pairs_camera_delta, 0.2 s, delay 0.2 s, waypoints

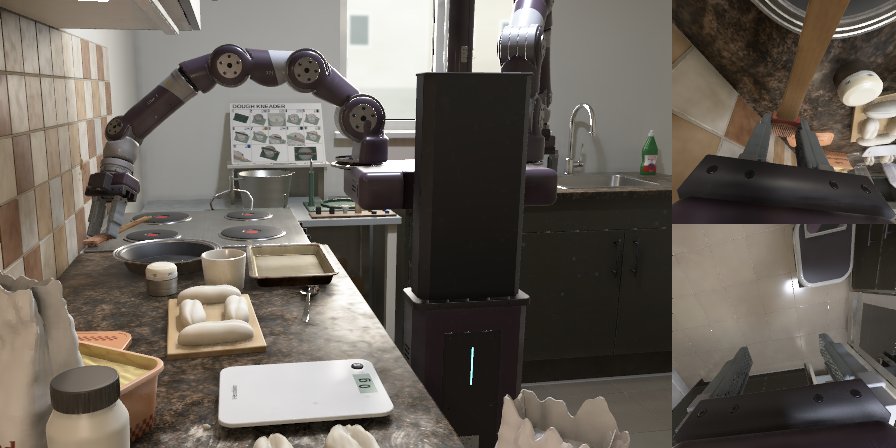R 535 -117 1773, 1 98 21, -99 4 -16, 94. L -480 16 1345, -10 94 -32, 94 -1 -33, 35. Base. Camera 407, 0 -98 -20

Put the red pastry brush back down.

R: position x=+1 y=+0 z=+1 rotation rx=+0.2 ry=-0.1 rz=+0.3 | L: position x=+8 y=+41 z=-95 rotation rx=-2.8 ry=-14.9 rz=+1.0 grip=-10 | base forward=+0 left=+0 turn_left=+0.0
